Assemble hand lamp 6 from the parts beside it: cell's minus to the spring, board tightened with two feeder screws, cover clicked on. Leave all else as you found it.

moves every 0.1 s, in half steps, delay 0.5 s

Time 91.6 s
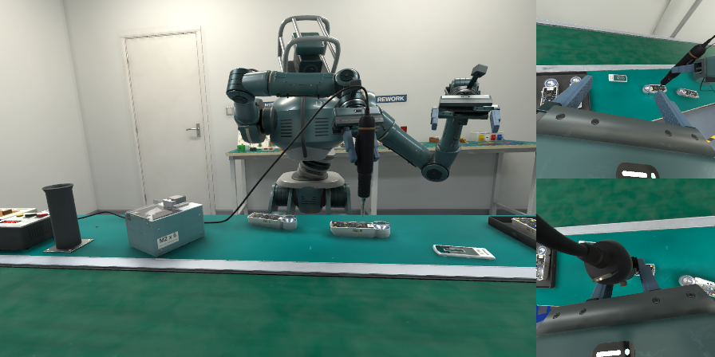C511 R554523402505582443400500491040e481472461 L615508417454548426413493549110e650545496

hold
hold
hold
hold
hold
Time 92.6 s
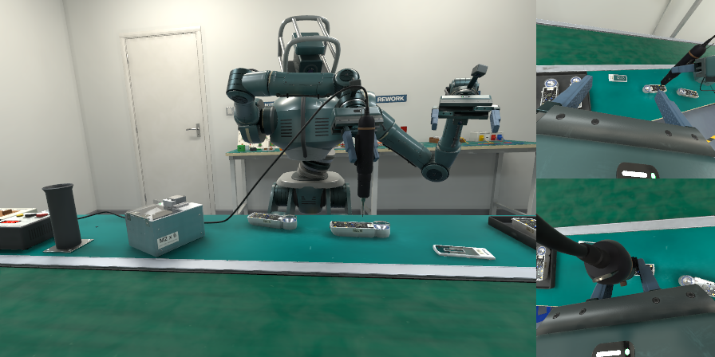C511 R553523402505582443400500492040e481472461 L615508417454548426413493549110e650545496

hold
hold
hold
hold
hold
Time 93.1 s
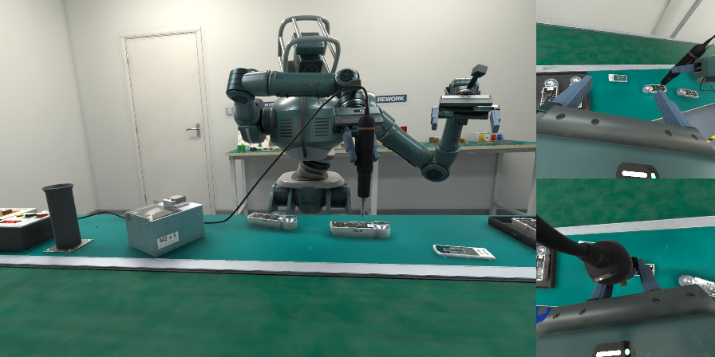C511 R553523402505582443400500492040e481472461 L615508417454548426413493549110e650545496

hold
hold
hold
hold
hold
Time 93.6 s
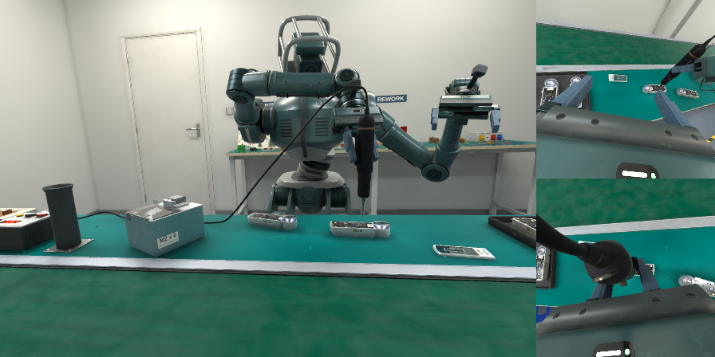C511 R553523402505582443400500492040e481472461 L615508417454548426413493549110e650545496

hold
hold
hold
hold
hold
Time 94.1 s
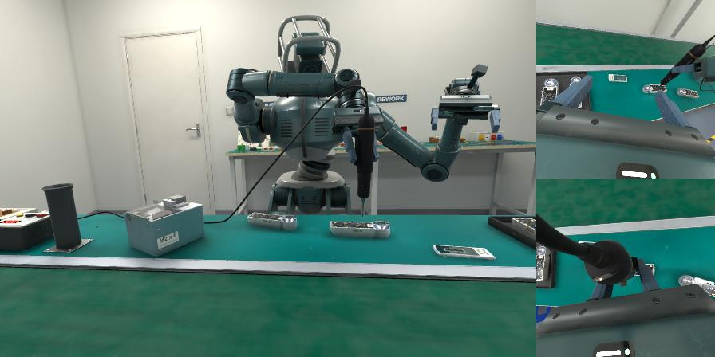C511 R553523402505582443400500492040e481472461 L615508417454548426413493549110e650545496

hold
hold
hold
hold
hold
